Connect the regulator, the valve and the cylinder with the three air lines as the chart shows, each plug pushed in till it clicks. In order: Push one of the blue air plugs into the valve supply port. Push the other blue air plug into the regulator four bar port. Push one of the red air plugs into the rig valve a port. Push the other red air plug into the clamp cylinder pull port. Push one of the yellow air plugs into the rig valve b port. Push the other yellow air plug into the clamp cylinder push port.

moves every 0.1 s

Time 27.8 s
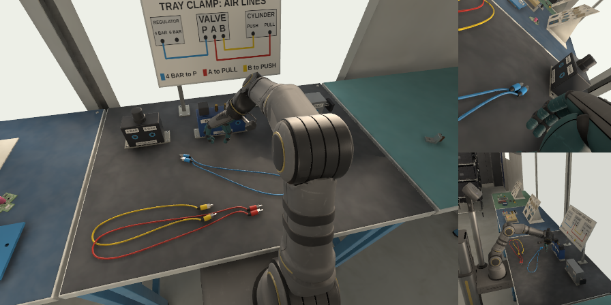C549 R492625371500600500401500515029t513519604i518560605m504560605e526555298 E488549

R535498491500541500500
R535498491500542500500
R535499491500542500500
R535499491500542499500
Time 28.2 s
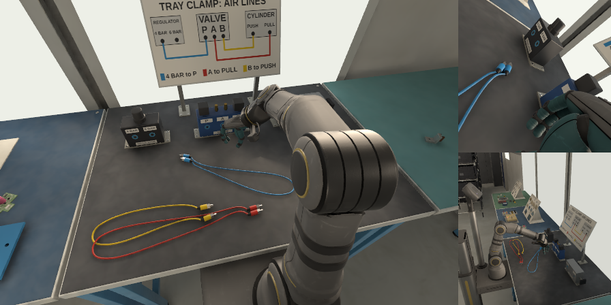C549 R503625368500600500418500557029t513519604i518560605m504560605e529550285 E488549

R535499491500541499500
R535498491500541499500
R535498492501541500500
R535498492501542500500
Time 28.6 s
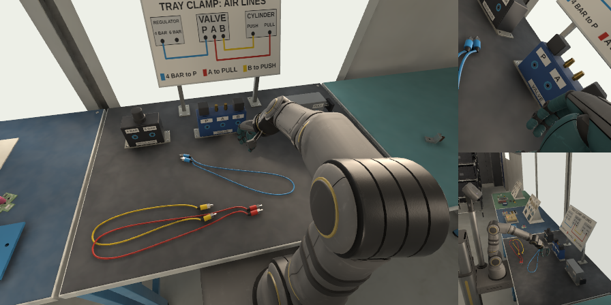C549 R514625365500600500452500588029t513519604i518560605m504560605e532547273 E488549

R534498492501542500500
R532498492500540500500
R530498493500537500500
R525499495500530500500
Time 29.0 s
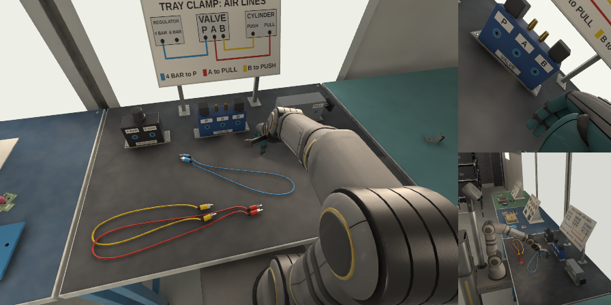C549 R524624362500600500493500600029t513519604i518560605m504560605e532547265 E488549

R519499497500523500500
R513499498500515500500
R508499499500510500500
R506500499500507499500
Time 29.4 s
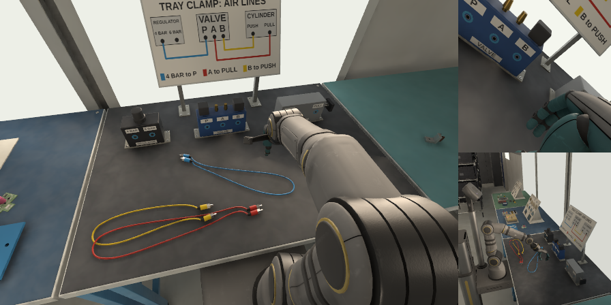C549 R528624361500600500510500599029t513519604i518560605m504560605e530547263 E488549

R505500499500506499500
hold
R502500500500503500500
hold
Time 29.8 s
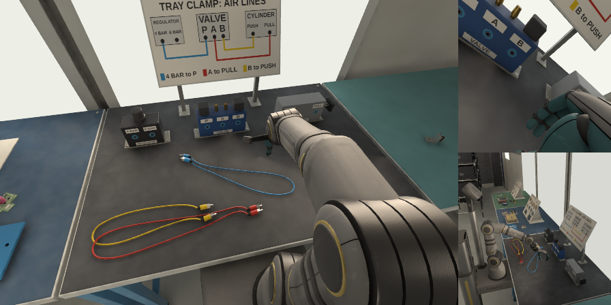C549 R529624361500600500515500599029t513519604i518560605m504560605e530547262 E488549

hold
hold
hold
B500504500
B501515500
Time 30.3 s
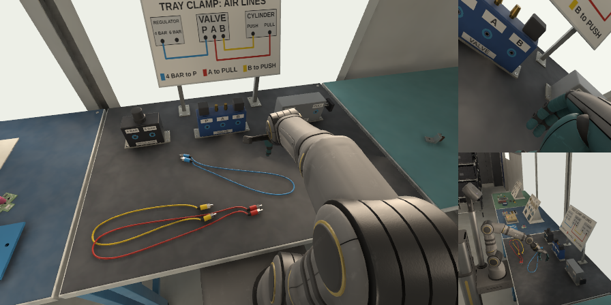C549 R529624361500600500515500599029t513519604i518560605m504560605e529547262 E488549

B502530500
B503544500
B504554501
B504558501
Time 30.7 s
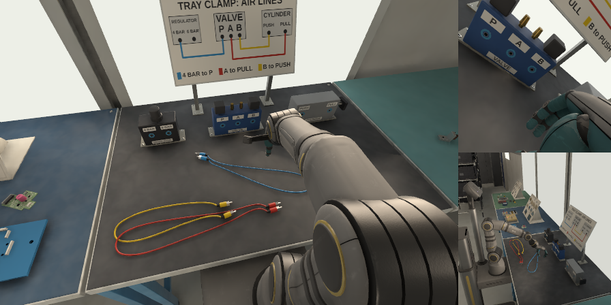C548 R523621362500600500514500599029t513519604i518560605m504560605e524545264 E488549

B503557500
B503550500
B503539500
B502524500
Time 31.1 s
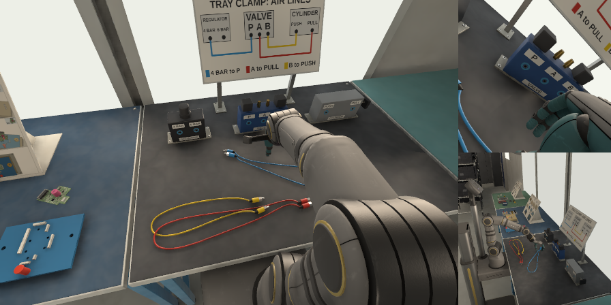C549 R529624363500600500515500599029t513519604i518560605m504560605e530547264 E488549

R503500501
hold
hold
hold
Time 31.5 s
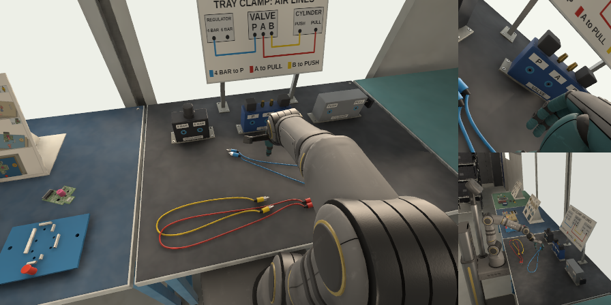C549 R530624363500600500516500599029t513519604i518560605m504560605e530548264 E488549

hold
hold
R501514500
R501527500
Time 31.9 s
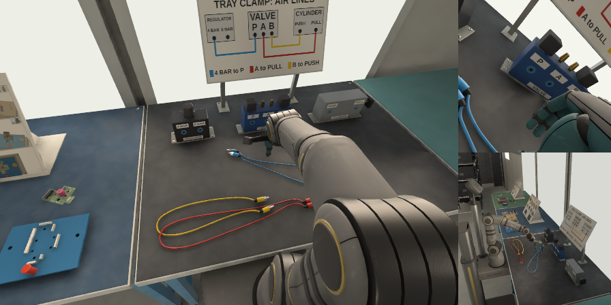C549 R530624359500600500515500599029t513519604i518560605m504560605e530545260 E488549

R501533500
R500529501
R497522501
R493516502
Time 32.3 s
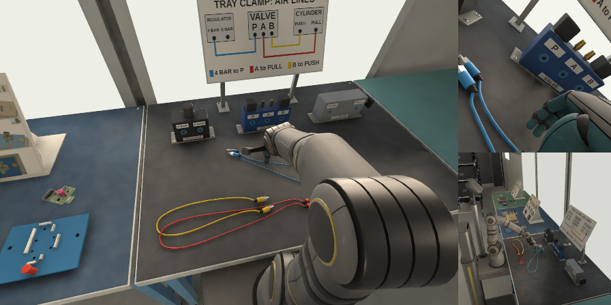C549 R529633359500600500515500599029t513519604i518560605m504560605e530545265 E488549

R487509503
R482504505
R479501506
R477500506
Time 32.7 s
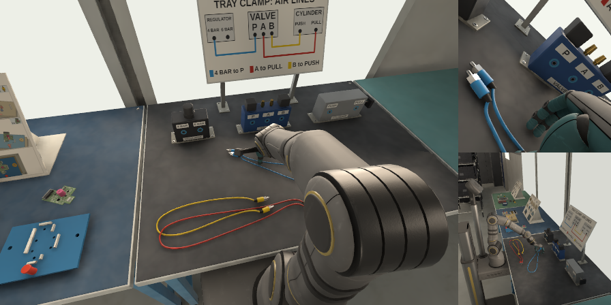C549 R524634360500600500515500599029t513519604i518560605m504560605e530545268 E488549

R476500506
R476500506
R476500507
R477500508
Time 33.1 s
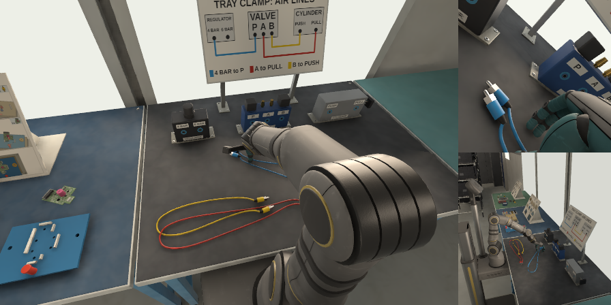C549 R516635362500600500515500599029t513519604i518560605m504560605e529546270 E488549

R478500509
R479500510
R480500510
R482500510
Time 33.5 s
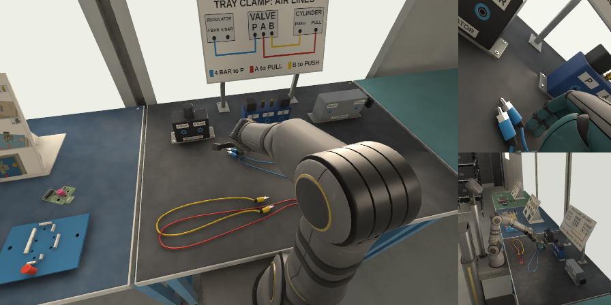C549 R509635365500600500515500599029t513519604i518560605m504560605e529546275 E488549

R483500510
R485500510
R489500508
hold
